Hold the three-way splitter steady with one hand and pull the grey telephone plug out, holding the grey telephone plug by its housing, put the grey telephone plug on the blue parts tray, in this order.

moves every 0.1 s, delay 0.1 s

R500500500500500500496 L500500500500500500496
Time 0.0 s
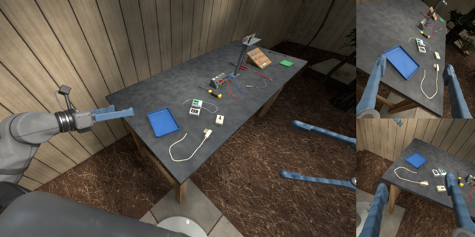C548 R572582298429541558541457580124e619622209 L445597350563540567578463449124e372612241

R499501504 L504498508507499499500
R497502510498501499489 L511495521518498498491
R494505519497501499500 L518494532531495498500
R492506526495502498482 L524492536540491499495
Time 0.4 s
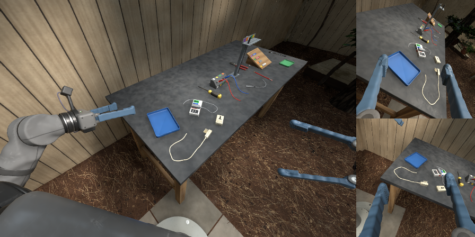C548 R571582300430542558541458581115e619621210 L447596354563531572578468446115e375615241

R489508534494502498500 L529492535543489498500
R487510540493503498490e513488538 L533491532543489496495
R487511543493503498500e510489541 L533493528536493494500e526518512
R487510541494503497500e507491540 L530495524526498492500
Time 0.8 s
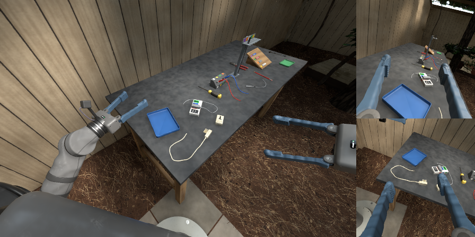C548 R567585312432548556542463583094e624617220 L457593366554490583583493445106e395631238

R488509538494503497491e505490538 L527498522516502490496
R487510540494504497500e502490540 L525501523508505484500
R486511543493504498490e499490544 L527503523502508477496
R486512547493504498500e495490547 L529503522497507470500
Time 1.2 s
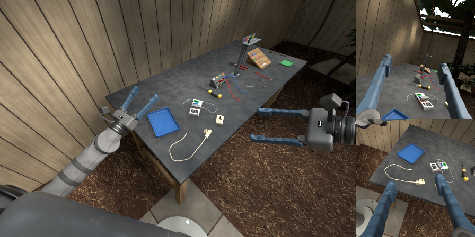C548 R563589325436554554544468584080e627614234 L467592374553467578581491442099e384624253

R485512548493503497490e492490548 L531504521492503467495
R485513548493503497500e489490548 L532507520488497468500
R485513547492504497491e487489546 L532511520485492473496
R485514546492504497500e485489544 L531515518483491482500e603545478
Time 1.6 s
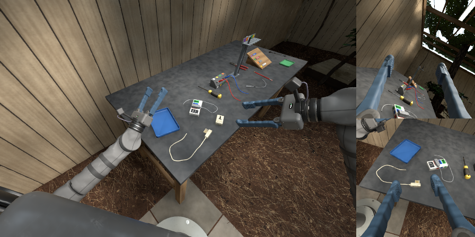C548 R558593341439561551546475585060e625610250 L478594381539456581570458443090e395630265

R485514545493504497490e483489542 L531517516483492490495e580528487
R484514546493504497500e481489541 L531520514483496499500
R484514546493504497491e479488541 L532525513484501506496
R484515547492504497500e477487540 L534529513483505513500
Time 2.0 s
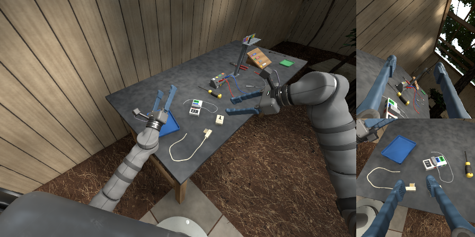C548 R553598357443568547549481585041e619606265 L488600387527469591569440459081e424642261

R484516546492503497500e475486539 L533532512483507518500
R484517546492503497500 L533533510483508521500
R484517546493503497500 L532535509483508523500
R484519546493504497500e477478534 L531536508482507525500
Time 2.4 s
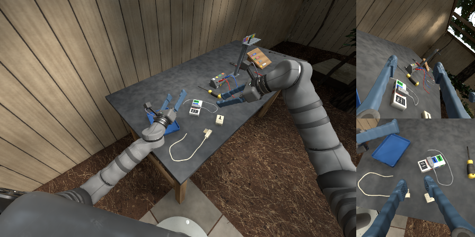C548 R548604373447574542551488585038e611601279 L500610391538492592577447464080e414636276

R484520545493504497500 L530537508481506526497
R484522544493504497500 L530537506481505527500
R484524542493504497500e470476531 L530537505481505528500
R485525537493504497500e470477527 L530537503482504529500
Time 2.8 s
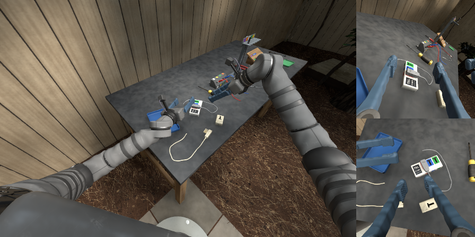C548 R542611388451579536554495584038e603593291 L510622393541523588589466468080e412627294

R487525531494503498500 L529537503482502529500
R490523522495503498500 L527535501484501527500
R493521514 L524532500486500524500
R495514508498502499500 L517523498490500517500
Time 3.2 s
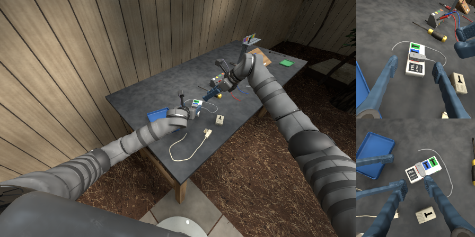C548 R539619398454583531557500582038e593586300 L520635394530552580595491470077e425622307

hold
hold
L500501500
hold
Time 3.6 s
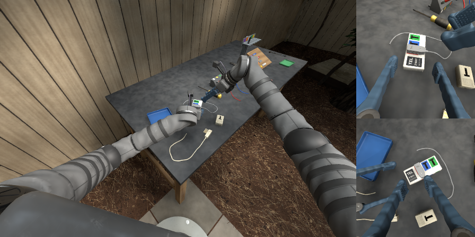C548 R538622400455584531558501582038e590586301 L523639394523560577596500471077e434621310

L500501501
L502507507
L505515516
L507524524
R500501500 L507530527
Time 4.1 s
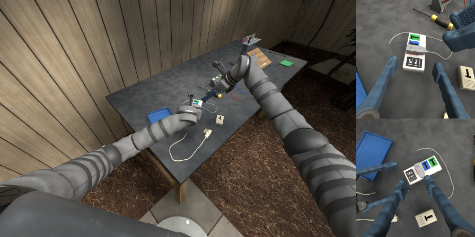C548 R538622400455584531558500582038e590586301 L524642396524560576596500471077e435621311

L506530523
L505524516500500500500
L503514509
hold
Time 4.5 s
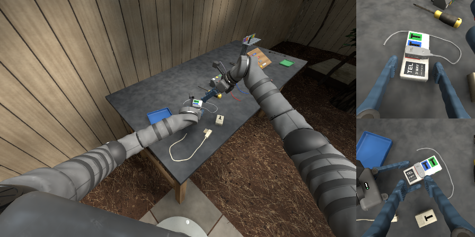C548 R538622400455584531558500582038e590586301 L526650404523560577596500471077e439619313

hold
L500501500500500500460
L500501500500500500460
L500501500500500500460
hold
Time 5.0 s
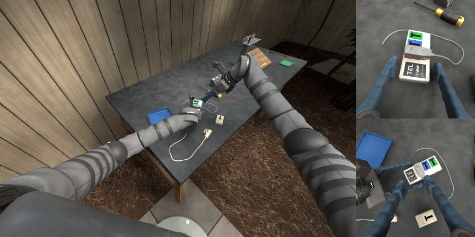C548 R538622400455584531558500582038e590586301 L527653405523560577596500471077e439619313

L500500500500500500460
L500500500500500500490
L500500500500500500490
R499502501 L500499499500503500490
R498505502 L499499498500506500500
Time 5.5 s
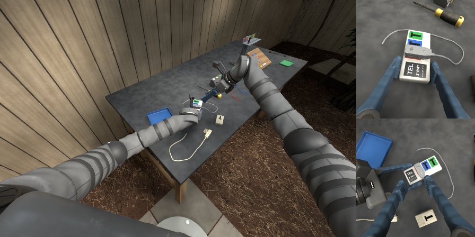C548 R538622400455584531558500582038e590586301 L527653405523560577596500471059e439619313

R496509503 L498498496500511500500
R494512504 L498498494500515500500
R494514504 L498498493500517500500
R494514504 L497500493500517500500
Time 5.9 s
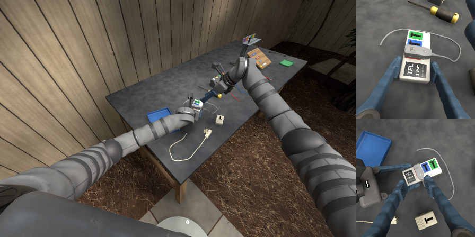C548 R537624400455584531558500582038e588586302 L526653404529560575593500463059e433617314

R495511503 L497500494500515500500
R496508502 L498501495499512500500
R498505502
R499502501 L500500499
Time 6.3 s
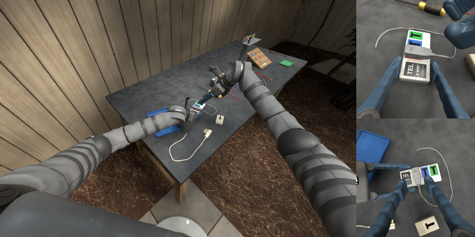C548 R535629402455584531558501582038e586587302 L525653402543560567584501445059e424613317

L500501500500501499500
hold
R500500500
L500500500
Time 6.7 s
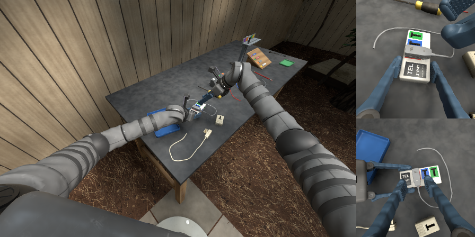C548 R534629402455584531558500582038e585587302 L525653402546560566582500443059e423612317

R500501500
R496507503
R490516507500499500500
R485526510
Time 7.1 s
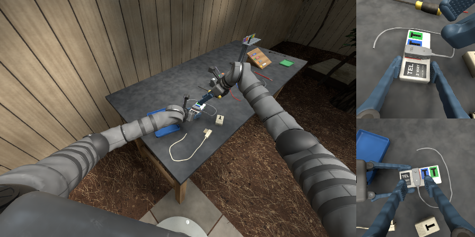C548 R534630402455584531558500582038e585588302 L525653402546560566582500443059e423612317

R482533512
R484535510
R487532509
R492525506
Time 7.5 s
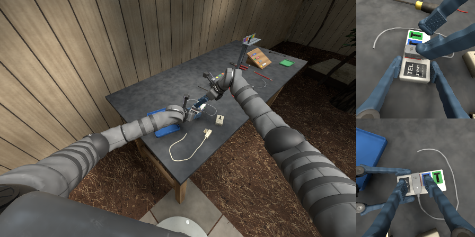C548 R529640406455584530557501582038e576588304 L525653402546560566582500443059e423612317

R495517504
R497510502
hold
hold
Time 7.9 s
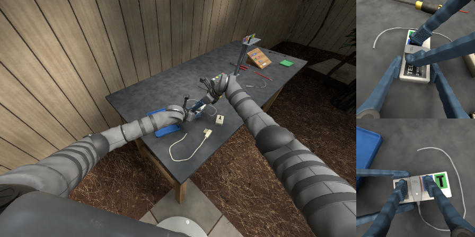C548 R527647407455584530557501582038e570587305 L525653402546560566582500443059e423612317

R500500500500500500462
hold
hold
hold
hold
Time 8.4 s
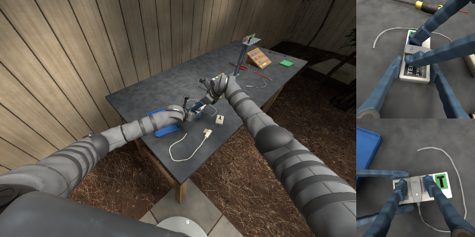C548 R526647407455584531557500582033e570587305 L525653402546560566582500443059e423612317

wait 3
R500499500 L500503500
R500498500 L500506500
R500495500 L500507500
R500492500
R500486500500500500500 L499506500
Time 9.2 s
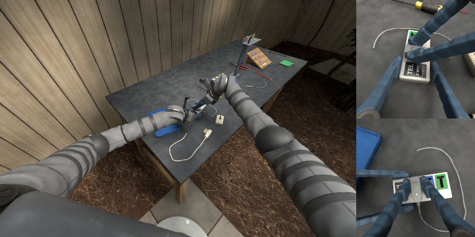C548 R526647408455584531557500582021e570587305 L526653402546559566582500443059e423612317

R499478500 L499504500499500501500e502503498
R499470500 L499503500
R500467500e508493502 L499501500
R501479500 L500500500
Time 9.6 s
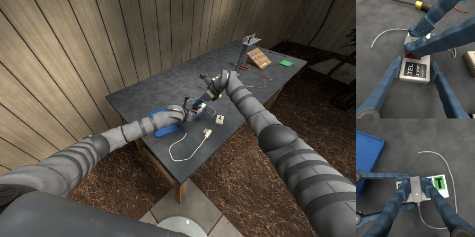C548 R528641407455584530555500583021e576586306 L527653401545560566583500444059e426612314

R500488500
L500500500
hold
hold
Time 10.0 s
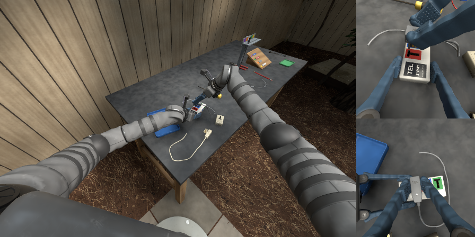C548 R526636407455584531557500582021e573585306 L525653402546560566582500443059e423613317

L500500500500500500519
hold
hold
hold
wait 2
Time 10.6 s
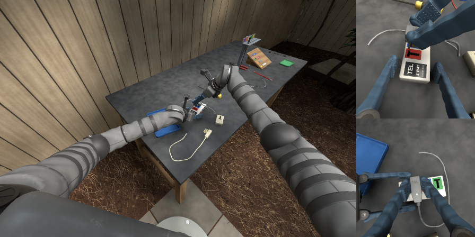C548 R526636407455584531557500582021e573585306 L525653402546560566582500443078e423613316

L499498499
L495491494
R500498500 L488481489
R498486499 L477471482
R495472498 L466464477499499500500
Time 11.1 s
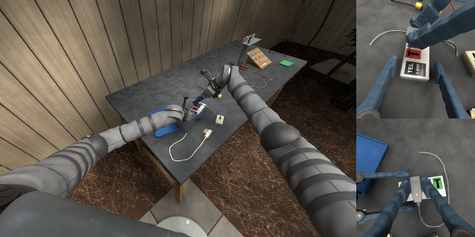C548 R526636407455584531557500582021e573585306 L524651400546560566582500443078e421612316

R487456495 L453460474499496500500
R475448490e508481505 L442459472500493500500
R460449483 L434461472500490501500
R446457477 L429463474500487501500
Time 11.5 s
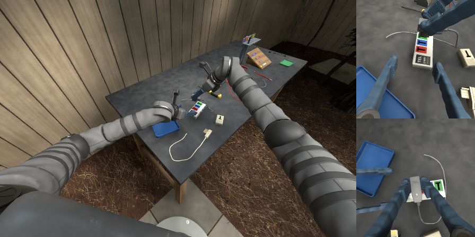C548 R522623406455584531557500582021e576581307 L510637392544560567584500446078e406608313

R434472472e487493504 L426466476499485500500
R428487470e481498504 L424468477499485500500
R428505470 L423471477500485500500
R429520471e474510500 L422472478500485501500
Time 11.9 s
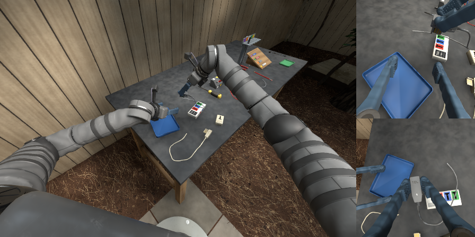C548 R502612398456584531557500582021e573578308 L485625383533560573591499460078e387601305

R437537474e473518497 L422474479500485501500
R445549477e476519495 L422475480499485501500
R460555482e480522493 L426478482499486500500
R473553488 L433481484499487500500
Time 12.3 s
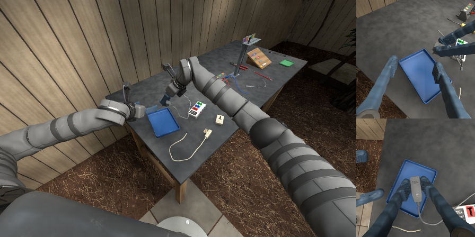C548 R480622389456584531557500582021e564583308 L459616376519560578597500476078e369586294

R486545494 L444485487500489500500
R493535497 L457488490500491501500
R498521499 L474493494
R500510500
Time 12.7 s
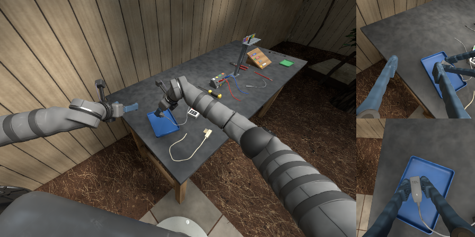C548 R472638386455584531557500582021e559590305 L438610371509560580599500489078e357565283

hold
hold
hold
R500510500
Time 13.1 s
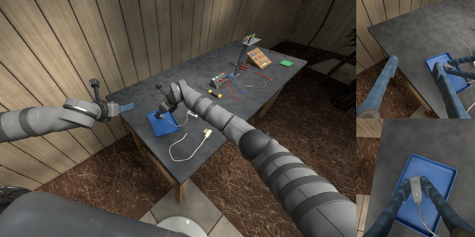C548 R472641385455584531557500582021e559591305 L435609370507560580600500491078e356561281

R500519500e500503499
R500522500e500504498
R500516500501500500531
R501509500500500500500
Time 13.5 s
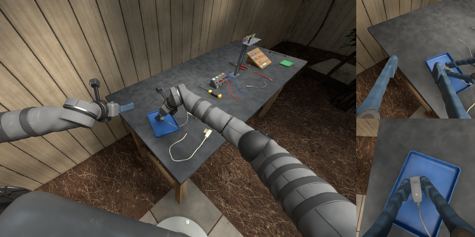C548 R472646386455584531557500582021e558592304 L435609370507560580600500491078e356562281

hold
hold
hold
hold
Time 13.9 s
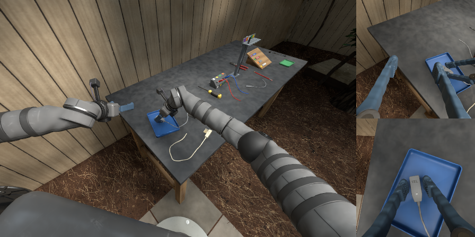C548 R473648385455584531557500582044e558592304 L435609370507560580600500491078e356562281

hold
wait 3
R500490499
R502480498
R507466496
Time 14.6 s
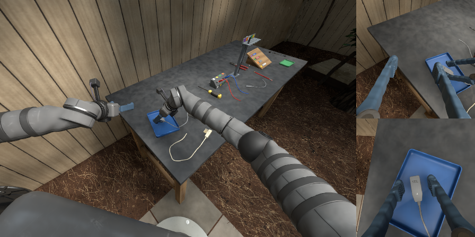C548 R472646385455584531557500582052e558592304 L435609370507560580600500491078e356562281

R512458492
R518452487
R524452484
R525458483
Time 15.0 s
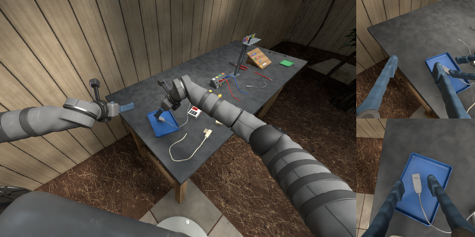C548 R477632382455584531557500582052e566587306 L435609370507560580600500491078e356561281

R522467485
R514480490
R507491495
hold
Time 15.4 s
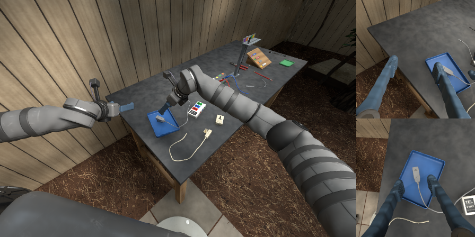C548 R484621378455584531557500582052e577582306 L435609370507560580600500491078e356561281

hold
hold
hold
hold
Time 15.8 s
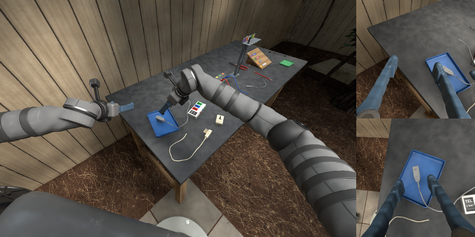C548 R484621378455584531557500582052e577582306 L435609370507560580600500491078e356562281

hold
hold
hold
hold
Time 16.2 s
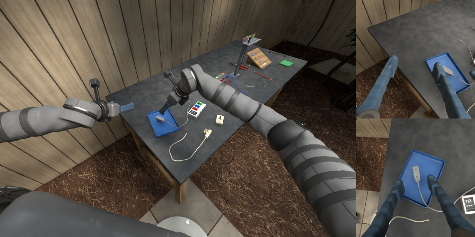C548 R484621378455584531557500582052e577582306 L435609370507560580600500491078e356562281

done
